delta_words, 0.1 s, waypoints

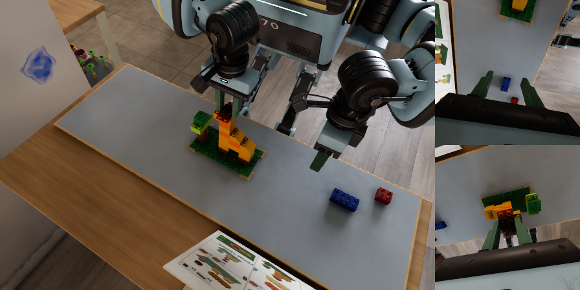R 29 473 429, 0 100 0, -85 0 52, 31. L 232 493 317, -1 100 -1, 52 1 85, 60. Base. Camera 660, 1 82 57, 100 -1 0

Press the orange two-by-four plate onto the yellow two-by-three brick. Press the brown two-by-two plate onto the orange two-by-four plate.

R down 10 tipleft 1 close 30 L left 1 near 1 tipaway 0 B500500500
